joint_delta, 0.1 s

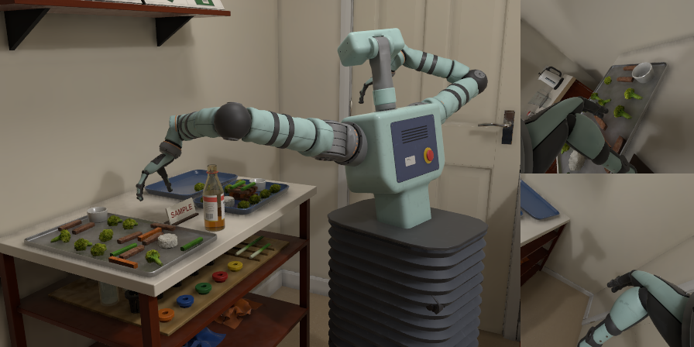R joints 97 124 -49 132 -99 93 -168, 354 -340 277, 0 0 -100, 100 0 0, 81, tips 13 -10 103, 18 89 104, 3 90 105. L joints 89 105 -86 101 104 -108 142, 436 579 95, 0 -1 -100, 1 -100 1, 81, tips 13 10 103, 20 -88 105, 5 -90 105. Torso joints 198. Base. Camera -819 1306 508, 72 -65 -25, -67 -74 -2

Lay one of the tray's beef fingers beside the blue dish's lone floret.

R500501500500500500500500 L470546494459487540460500t500501500i500499500m500500500 B500500500
